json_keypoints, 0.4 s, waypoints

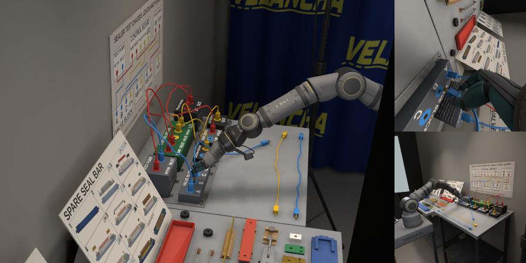R 716 178 80, 66 -24 -71, 34 94 0, 4, tips 16 28 104, 13 50 105, 5 38 53. Base. Camera 453 1684 969, 15 -88 -44, -98 -19 3
{"arm": {"points": [636.4, 207.6, 164.8, 712.1, 167.3, 80.1, 720.1, 189.4, 80.0], "thumb": [16.4, 27.8, 103.9], "index": [13.1, 50.4, 105.0], "middle": [5.3, 37.6, 52.7]}, "base": [0.0, 0.0, 0.000]}

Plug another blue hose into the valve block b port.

{"arm": {"points": [636.1, 207.9, 163.9, 712.3, 169.3, 79.1, 719.2, 188.1, 79.1], "thumb": [14.4, 36.8, 101.9], "index": [15.1, 40.4, 102.0]}, "base": [-0.1, 0.0, 0.000]}
